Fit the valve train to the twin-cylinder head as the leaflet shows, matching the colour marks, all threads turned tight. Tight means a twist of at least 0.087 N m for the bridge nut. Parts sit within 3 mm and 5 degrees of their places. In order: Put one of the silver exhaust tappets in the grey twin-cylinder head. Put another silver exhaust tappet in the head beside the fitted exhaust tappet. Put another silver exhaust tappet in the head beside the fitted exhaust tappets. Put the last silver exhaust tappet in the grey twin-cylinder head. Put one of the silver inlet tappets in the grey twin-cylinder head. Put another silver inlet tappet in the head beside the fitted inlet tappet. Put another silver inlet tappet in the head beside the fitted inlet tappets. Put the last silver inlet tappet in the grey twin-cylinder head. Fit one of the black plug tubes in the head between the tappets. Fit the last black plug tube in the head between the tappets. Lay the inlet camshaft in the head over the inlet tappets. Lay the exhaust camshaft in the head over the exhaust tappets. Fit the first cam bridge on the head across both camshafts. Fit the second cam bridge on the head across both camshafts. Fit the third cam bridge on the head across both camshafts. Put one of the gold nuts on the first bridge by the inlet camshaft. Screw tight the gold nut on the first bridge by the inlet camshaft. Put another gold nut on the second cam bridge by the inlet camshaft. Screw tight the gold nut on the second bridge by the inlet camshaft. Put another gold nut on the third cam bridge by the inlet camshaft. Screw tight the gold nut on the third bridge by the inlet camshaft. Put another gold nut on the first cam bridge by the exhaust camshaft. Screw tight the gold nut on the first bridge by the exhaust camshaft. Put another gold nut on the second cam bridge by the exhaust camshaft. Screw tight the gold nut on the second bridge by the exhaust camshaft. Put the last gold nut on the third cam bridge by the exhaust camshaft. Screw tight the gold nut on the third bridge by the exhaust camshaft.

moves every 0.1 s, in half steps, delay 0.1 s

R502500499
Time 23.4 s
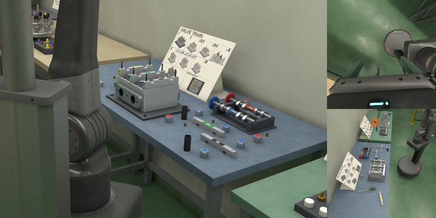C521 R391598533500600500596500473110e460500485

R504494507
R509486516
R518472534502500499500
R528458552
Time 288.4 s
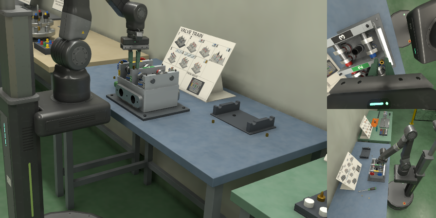C521 R477631700500600500410500457017e426501671

R500500500500390500500
R500500500500388500500
R500500500500388500500
R498500499500390500500
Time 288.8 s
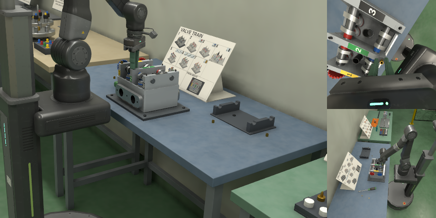C521 R477631700500600500470500404017e426501672

R498500499500390500500
R500498500500388500500
R500498500500388500500
R500500500500390500500
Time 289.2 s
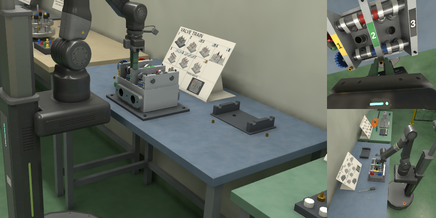C521 R477631700500600500551500414017e426501671

R500500500498390499500
R500500500498388499500
R498500499500388500500
R500500500500390500500
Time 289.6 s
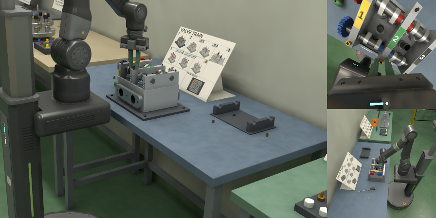C521 R477631700500600500598500479017e426501672

R500500500500390500500
R500500500500390500500
R500500500500390500500
R500498500500388500500
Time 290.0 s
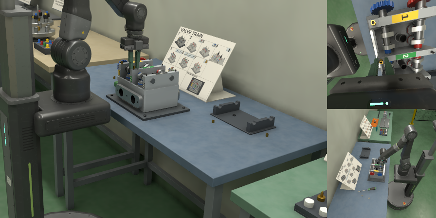C521 R477631700500600500581500558017e426501672

R500498500500388500500
R498500499500390500500
R498500499500390500500
R500500500500392500490
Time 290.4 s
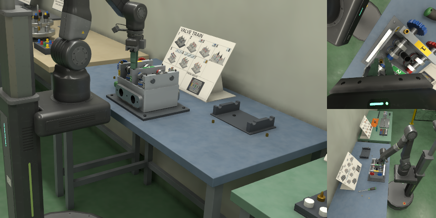C521 R477631700500600500512500599017e426501671

R500500500500406500500
R500500500500428500500
R500500500500460500500
hold
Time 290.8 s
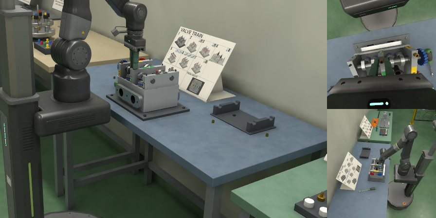C521 R477631700500600500446500584010e426501672

hold
R500500500502500501497
hold
R500500500500500500500
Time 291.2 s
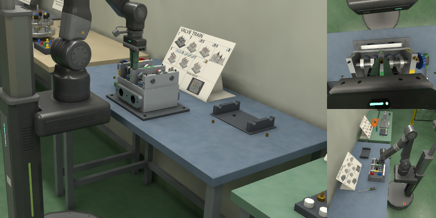C521 R477631700500600500441500581009e426501672

hold
hold
R500500500500548500500
R500500500500596500500
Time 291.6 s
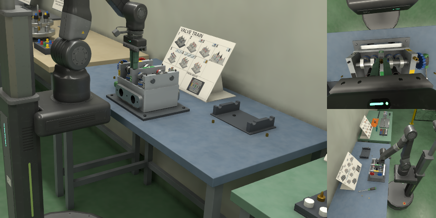C521 R477631700500600500441500581009e426501672

R500500500500616500500
R500500500500616500500
R500500500500616500500
R500500500500616500500
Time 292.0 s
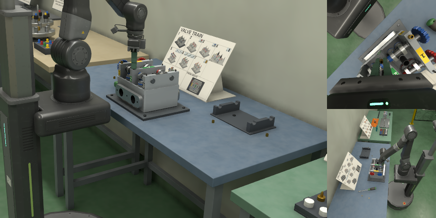C521 R477631700500600500526500597009e426501672

R500500500500616500500
R500500500500616500500
R500500500500616500500
R502500501500616500500
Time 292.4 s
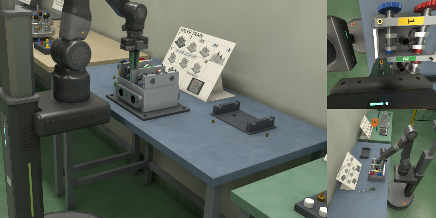C521 R477631700500600500585500552009e426501671

R502500501500616500500
R502500501500616500500
R502500501500616500500
R502500501500618500500
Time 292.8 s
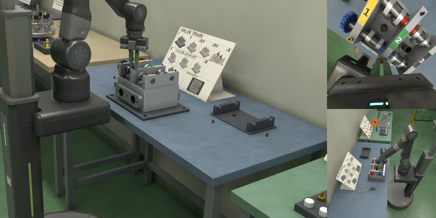C521 R477631700500600500595500469009e426501671

R502500501500618500500
R502500501500616500500
R502500501500616500500
R503500499500616500500
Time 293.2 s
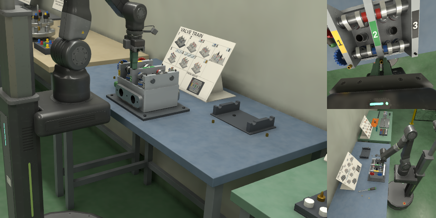C521 R477631700500600500537500407009e426501672

R503500499500616500500
R503500499500616500500
R503500499500616500500
R503500499498616499500
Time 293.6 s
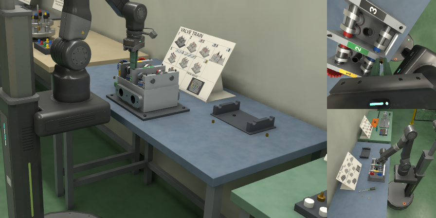C521 R477631700500600500444500417009e426501672

R503500499498616499500
R501500498500608500508
R501500498500570500500
R501500498500530500500
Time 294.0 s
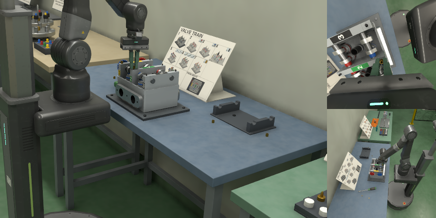C521 R477631700499600500403499477009e426501672

hold
hold
hold
hold
hold
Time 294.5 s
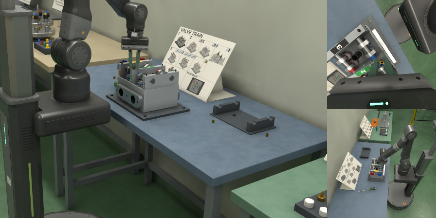C521 R477631700499600500401499490017e426501672

R500498500500454500500
R500498500500408500500
R500500500500390500500
R500500500500390500500
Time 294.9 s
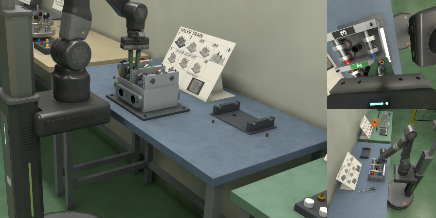C521 R477631700500600500414500448017e426501672

R500500500500388500500
R498500499500388500500
R498500499500390500500
R500500500500390500500
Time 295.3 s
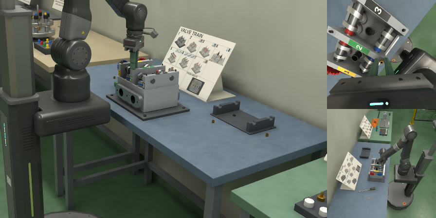C521 R477631700500600500481500402017e426501672

R500500500500388500500
R500500500500388500500
R500498500500390500500
R500498500500390500500
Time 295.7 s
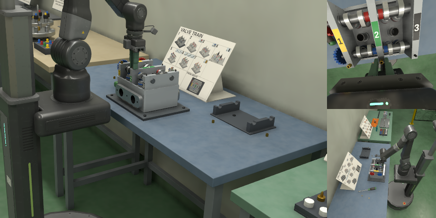C521 R477631700500600500559500420017e426501672

R500500500500390500500
R501500498500388500500
R501500498500388500500
R500500500500390500500
